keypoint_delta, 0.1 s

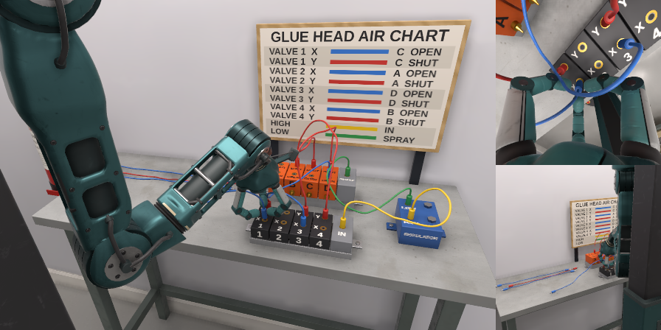R 12 469 620, 10 99 11, -4 11 -99, 22, tips 0 -21 138, 16 9 136, -17 10 136. Base. Camera 534, -3 48 87, 100 5 0

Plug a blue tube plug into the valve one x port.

R504502498499500498488500509t500501500i500500500m500500500 B500500500
